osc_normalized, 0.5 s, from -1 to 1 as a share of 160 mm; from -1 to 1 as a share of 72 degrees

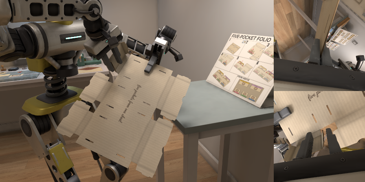R 321 -12 1040, -10 53 -85, -21 -84 -50, 30. L 379 98 997, 6 -85 -53, 48 -44 76, 1. Camera 817 -555 1191, -57 75 -33, 81 59 -6

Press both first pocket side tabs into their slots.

[0.089, -0.099, 0.276, 0.006, -0.038, 0.026, -0.13, 0.001, 0.000, -0.002, -0.003, 0.104, 0.062, 1.00]
